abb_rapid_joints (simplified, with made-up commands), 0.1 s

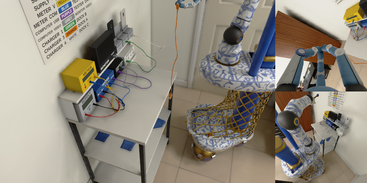R joints -35 -26 -2 115 38 19 139, 407 285 1377, 68 69 -23, -16 -17 -97, 3, tips 0 -8 145, 10 3 146, -10 4 146. Torso joints 516. Base. Camera 467 1266 1749, 11 -73 -67, -99 -11 -4
MoveAbsJ [-35.0,-26.0,-1.8,115.1,38.5,18.7,139.1], v10, fine, tool0;
g_MoveTo 3.2;
Set_thumb [0.0,-7.9,144.5];
Set_index [9.7,2.9,146.3];
Set_middle [-10.2,3.8,146.2];
Set_torso [515.5];
Set_base [0.0,0.0,0.0];

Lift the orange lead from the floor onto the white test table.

MoveAbsJ [-34.3,-26.2,-6.1,112.6,35.8,20.3,140.3], v300, fine, tool0;
g_MoveTo 0.0;
Set_thumb [0.0,-6.5,143.7];
Set_index [3.2,1.8,143.3];
Set_middle [-3.9,2.5,143.4];
Set_base [0.0,-0.1,0.0];
